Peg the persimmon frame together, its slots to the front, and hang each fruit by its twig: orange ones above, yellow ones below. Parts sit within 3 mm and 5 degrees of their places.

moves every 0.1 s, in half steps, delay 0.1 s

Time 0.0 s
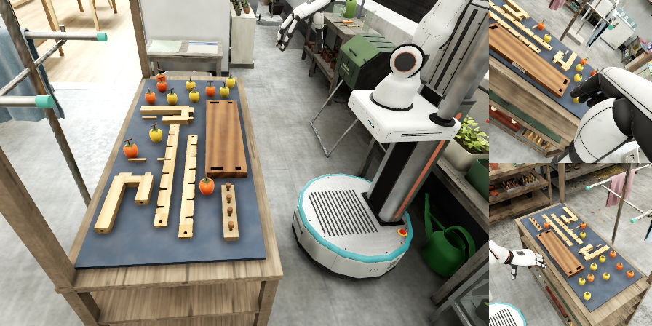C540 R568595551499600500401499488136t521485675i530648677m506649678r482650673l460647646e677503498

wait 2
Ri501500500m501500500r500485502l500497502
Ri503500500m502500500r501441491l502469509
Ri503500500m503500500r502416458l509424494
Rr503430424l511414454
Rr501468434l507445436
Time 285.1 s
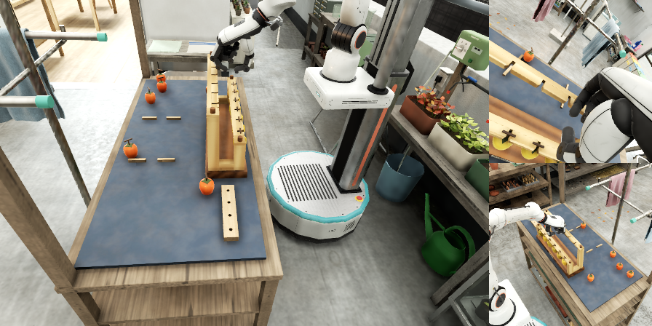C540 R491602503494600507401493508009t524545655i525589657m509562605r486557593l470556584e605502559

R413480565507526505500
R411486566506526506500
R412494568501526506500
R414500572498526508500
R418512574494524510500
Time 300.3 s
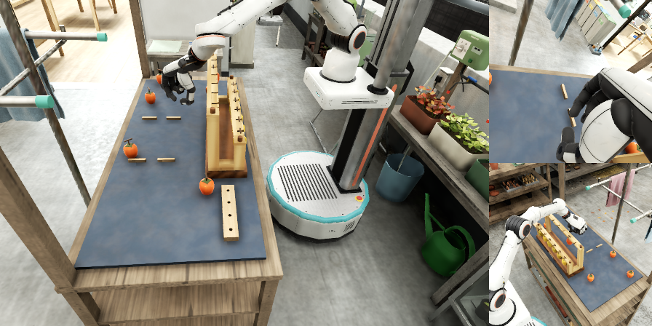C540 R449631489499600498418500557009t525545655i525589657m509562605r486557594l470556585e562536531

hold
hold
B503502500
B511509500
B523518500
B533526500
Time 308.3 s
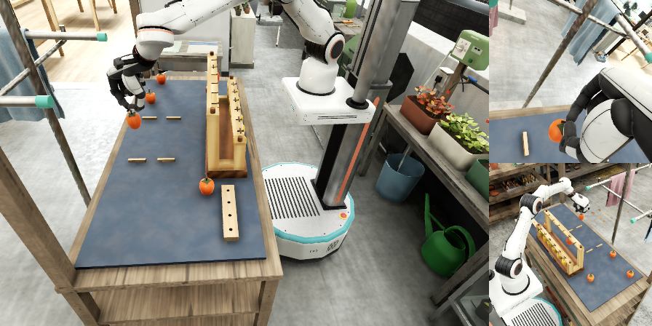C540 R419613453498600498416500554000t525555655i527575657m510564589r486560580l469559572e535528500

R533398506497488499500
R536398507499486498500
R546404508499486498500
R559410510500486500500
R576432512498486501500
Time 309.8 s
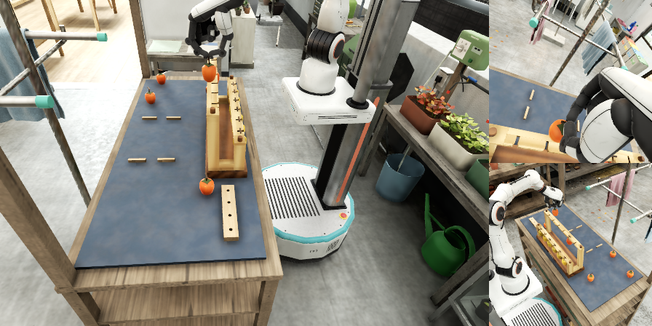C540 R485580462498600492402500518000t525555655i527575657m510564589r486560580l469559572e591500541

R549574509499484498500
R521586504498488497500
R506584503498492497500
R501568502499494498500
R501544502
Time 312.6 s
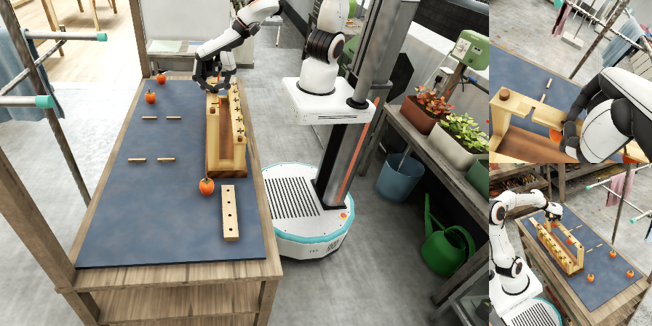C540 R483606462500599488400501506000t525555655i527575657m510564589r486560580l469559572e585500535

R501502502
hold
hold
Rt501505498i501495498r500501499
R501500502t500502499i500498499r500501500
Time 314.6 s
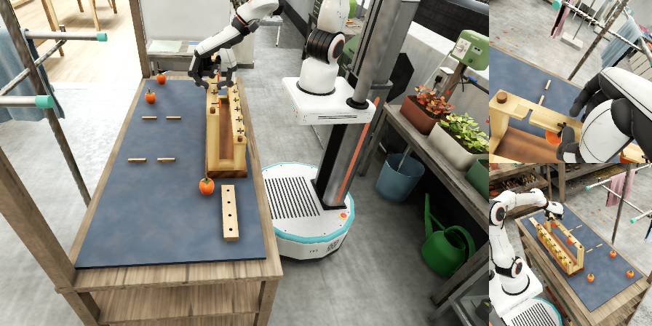C540 R481601463500599488400501506009t524545655i525589656m509562604r486557594l470555584e587500537

R444492564503496501500
R434504574503494501500
R431514581503496501500
R431522581504496502500
R432526580502496503500
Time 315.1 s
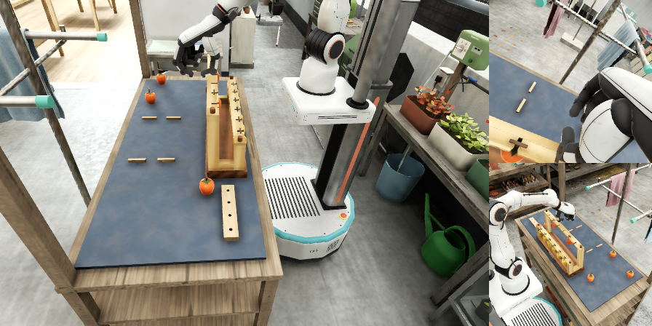C540 R465602481501600490400502502009t524545655i525589656m509562605r486557594l469555585e582500535

R431530581502496503500
R432532580504496502500
R433534581504496502500
R434536579504496502500
R434538579504496502500
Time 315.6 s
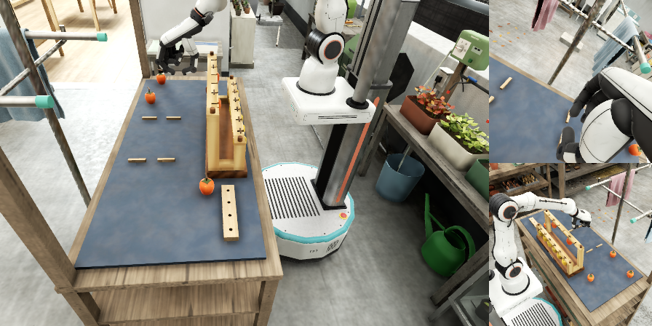C540 R446611503501600493400501497009t524545655i525589656m509562605r486557594l469555585e567503533

R434538579504496502500
R436538578504496502500
R435540576505496504500
R437542575
R437542575504496502500
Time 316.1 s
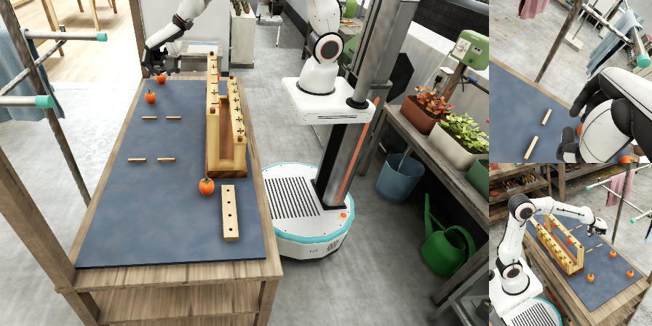C540 R427621523501600496400501492009t524545655i525589656m509562605r486557594l469555585e548510537

R437542575504496502500
R437544575504496502500
R437544572502496503500
R444544564502496503500
R454544553
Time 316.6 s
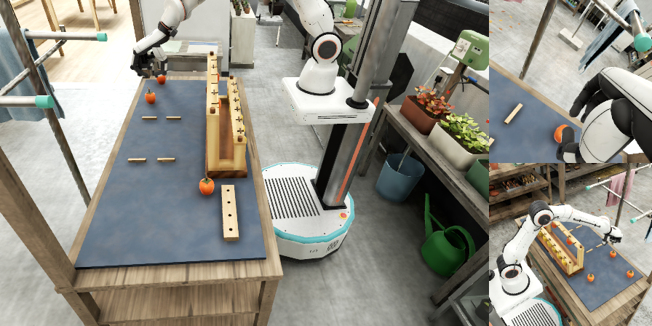C540 R409633544501600498401501488009t524545655i525589656m509562605r486557594l469555585e530522545

R472540532502498503500
R489534513
R498520501
hold
hold
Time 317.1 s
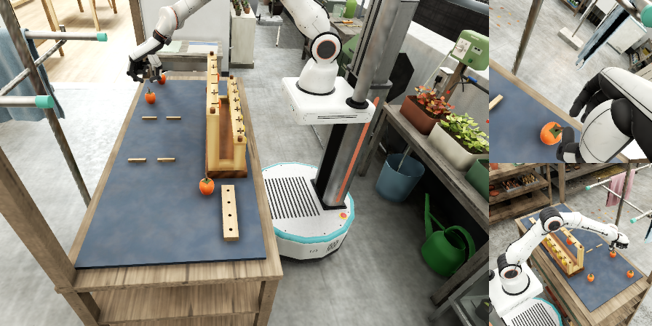C540 R403642550500600499401500486009t524545655i525589656m509562605r486557594l469555585e524527547

hold
hold
hold
R503498498
hold
hold
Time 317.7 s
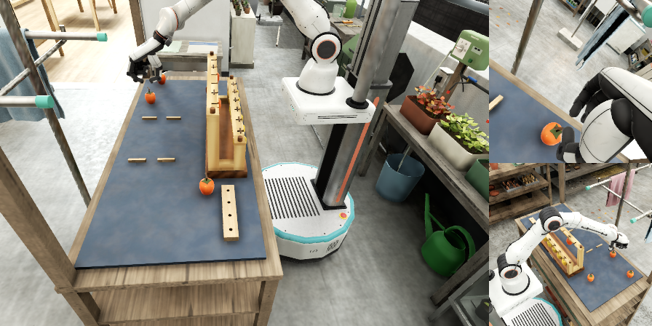C540 R404642549500600499401500487009t524545655i525589656m509562605r486557594l469555585e525527547

hold
R504512500503498501500t500501500
R504528500t500503499i500497499m500500498r500500498l501501499
R503532498t500501500i500499500m500500501r500499500l501500500
R503526501t500502499i500498499m500500499r500500499l501500499
R503514501t500500501i500499500m500500501r500500501l500500501
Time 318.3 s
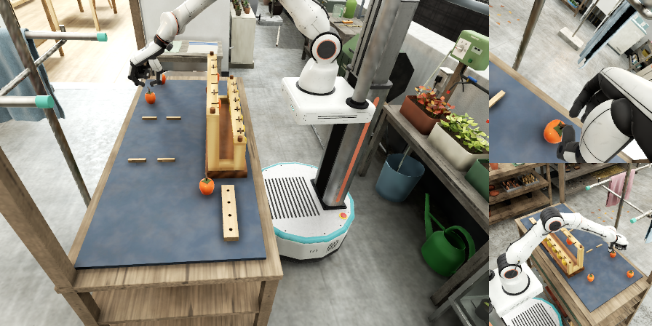C540 R404647549500600500401500486006t525547654i525588656m509562605r486557593l470556584e523529547

Rt500501500l500501500
Rt500503499i500497499m500500498r500501498l500501498
Rt499500500i500499501m500500501r500500501l501500500
Rt500501501i500498501r500500501l500499501
Rt500503501i500496501
Rt500504500i500495500
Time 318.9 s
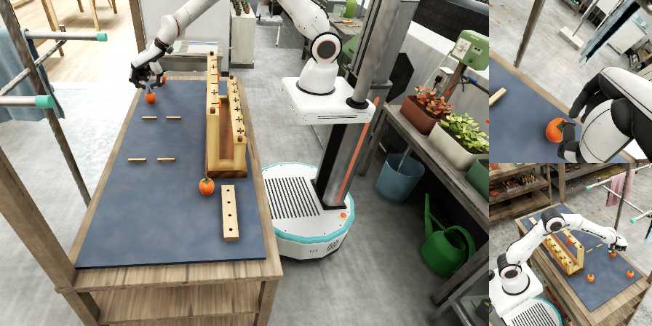C540 R404649549499600500401499486003t524549655i525585657m509561605r486557594l470555585e522529547

Rt500504500i501494500
Rt500504500i501495500
Ri501494500
Rt500503500i500494500
Rt500504500
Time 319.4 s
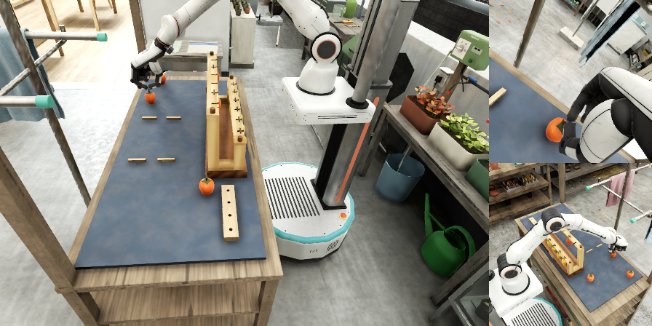C540 R404649549499600500401499486000t524554655i526577657m509561605r486557594l469555585e522529547

Rt500500499i500499499
Rt501502498i501497497m500500499r500500499l501500499
Rt500502498i501496497m500500496r500500496l501501496
Rm500499495
Rt500504498i500496498m500500495r500500496l501501496
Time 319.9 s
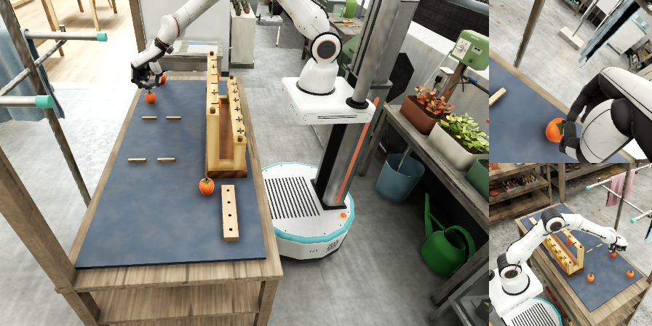C540 R404649549499600500401499486000t525555654i527576657m509561602r486557591l470556582e522529547

Ri501495498m500500495r500500496l501501496
Rt501505498m500500495r500500496
Ri501494497m500500496r500501496l500501497
Rt501506497m500500496r500501496l500501497
R502490499m500500496r500501496l500501497
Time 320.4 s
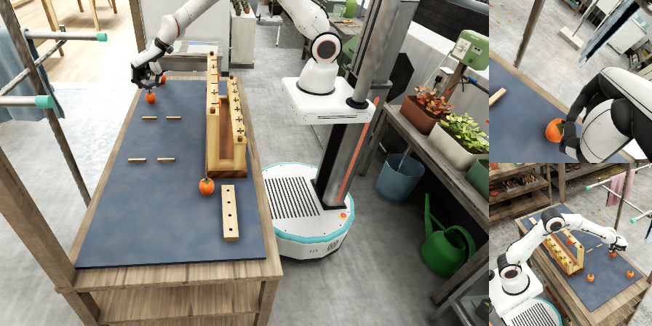C540 R404649549499600500401499486000t524555654i526575657m510561595r486558585l470558576e522529547

R502480499
R502472499m500501497r499501497l500501497
R501472502
R501472502
R503474501m500502498r500502499
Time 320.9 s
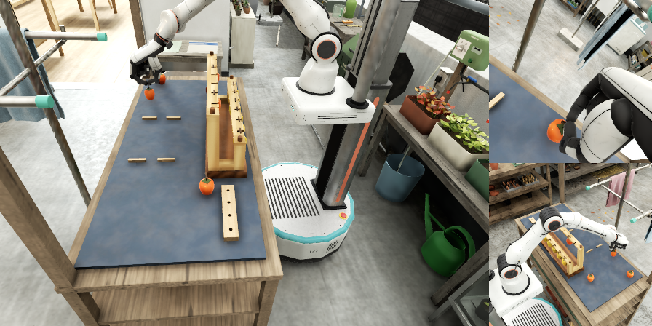C540 R404643550499600500401499486000t524555654i526575657m510562590r486559580l469559573e525527547

R502482499
hold
hold
hold
R513482490502494496500
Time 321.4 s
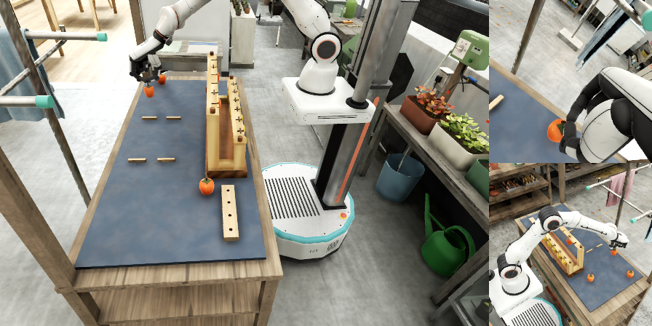C540 R404641549499600500401500486000t524555654i526575657m510564589r486560580l469559572e525526547

R527466478503488494500
R543448466507484492500
R554438458508482491500
R560430452508484491500
R565428449510486490500
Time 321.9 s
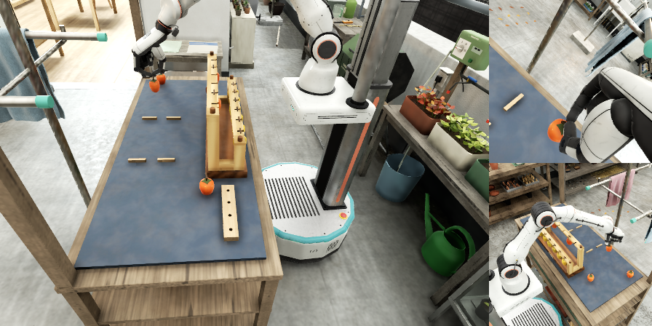C540 R416627540505600507404507473000t524555654i526575657m510564589r486560580l469559572e536517542

R565430449510492490500
R567432448509496492500
R570432449510502497500
R573432450511508499500
R574434449510514501500
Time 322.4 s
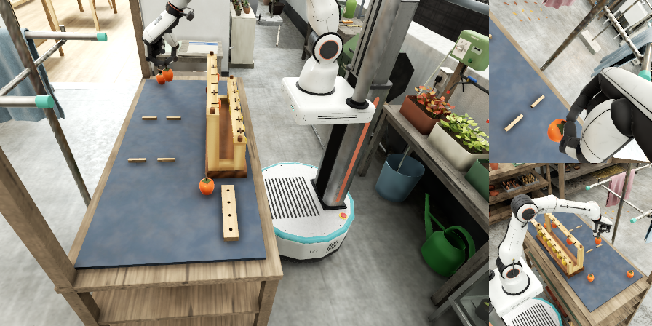C540 R435609527508598517405513473000t524555654i526575657m510564589r486560580l469559572e556506536

R572436448508516502500
R572436448507518501500
R572436448504520500500
R573436450502522499500
R571440451496522498500
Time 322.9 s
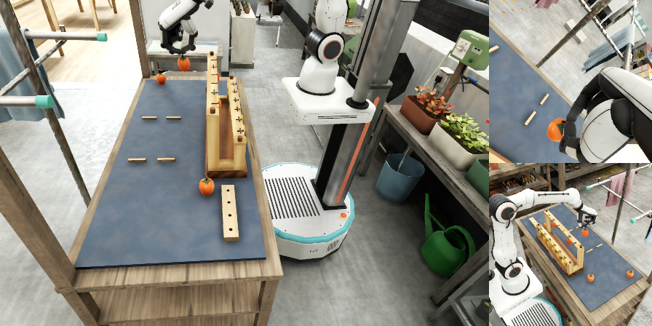C540 R454593514508598520401510491000t524555654i526575657m510564589r486560580l469559572e578501535

R575444450490524494500
R580452450486524492500
R585464452483524494500
R590478451479522496500
R589498450478516498500
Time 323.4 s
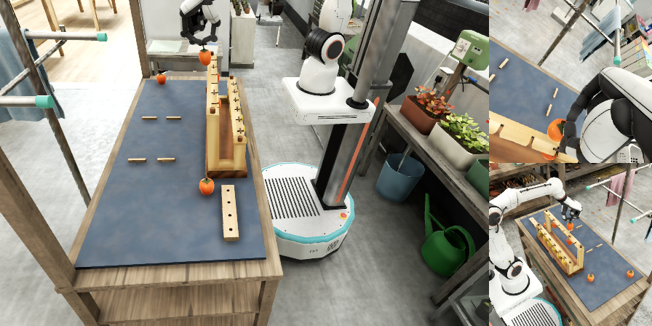C540 R476582499513599504401512511000t524555654i526575657m510564589r486560580l469559572e594500541

R583518444480510502500
R566542437486502508500
R549562436492494514500
R531574446494490515500
R519574457497488511500
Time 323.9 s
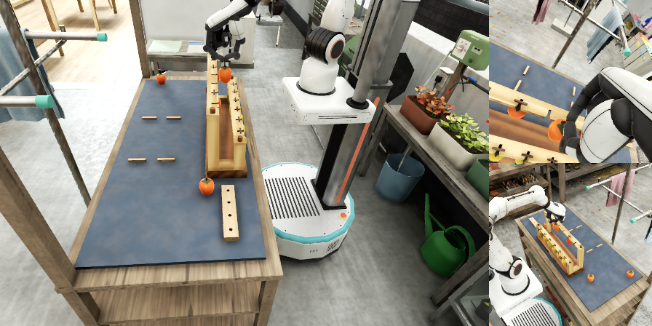C540 R492594483503600493401504510000t524555654i526575657m510564589r486560580l469559572e602502549

R510560476497492506500
R504540491
R502520499
hold
hold
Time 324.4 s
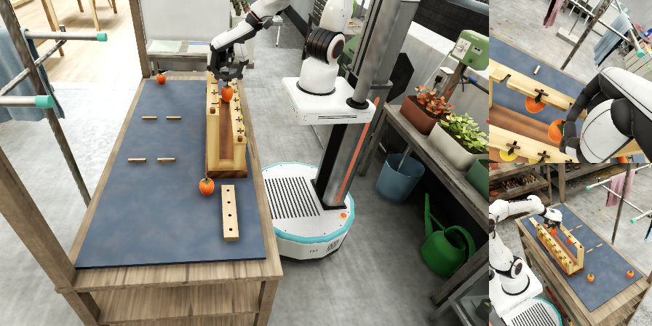C540 R493604479500600492400501507000t524555654i526575657m510564589r486560580l469559572e600501547

hold
hold
R499500503
R498500504
hold
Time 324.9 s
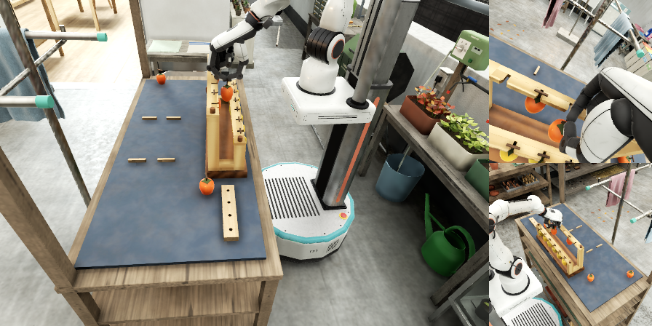C540 R492604480500600492400501507000t524555654i526575657m510564589r486560580l469559572e600501547

hold
hold
R492500502
R484502504498498501500
R477502504
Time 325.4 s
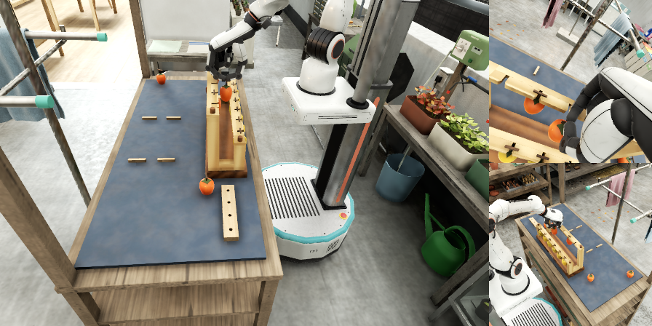C540 R491605480500600492400501506000t524555654i526575657m510564589r486560580l469559572e599501546

R475500500
R474498499
R475498500
R477500499
R479500500
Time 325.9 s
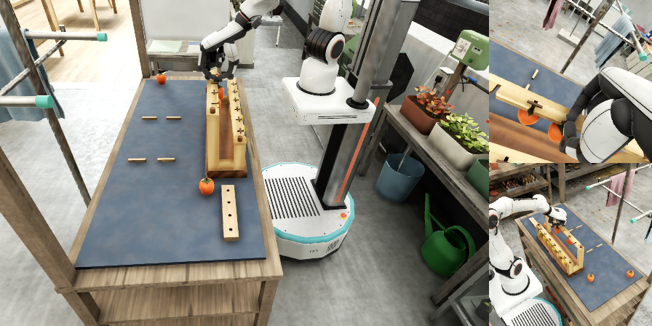C540 R484605479500600492400501506000t524555654i526575657m510564589r486560580l469559572e594500542

R487500501
R492502502
R497504502
R498504501
R501502502
